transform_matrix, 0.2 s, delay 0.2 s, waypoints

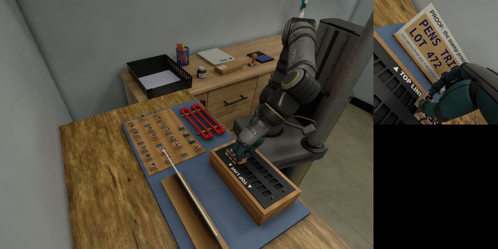R 366 291 121, 10 -12 -99, 97 22 7, 0, tips 19 27 104, 17 51 105, 4 28 69. Base. Camera 601 610 550, -19 -73 -65, -96 27 -1
matrix: -0.210 0.973 0.100 0.366 0.968 0.221 -0.115 0.291 -0.134 0.072 -0.988 0.121; gripper: 0.000; thumb: 0.019 0.027 0.104; index: 0.017 0.051 0.105; middle: 0.004 0.028 0.069
base: 0.000 0.000 0.000

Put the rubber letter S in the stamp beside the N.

matrix: -0.211 0.972 0.104 0.365 0.967 0.223 -0.122 0.292 -0.141 0.075 -0.987 0.112; thumb: 0.019 0.031 0.103; index: 0.017 0.046 0.104; middle: 0.005 0.028 0.069
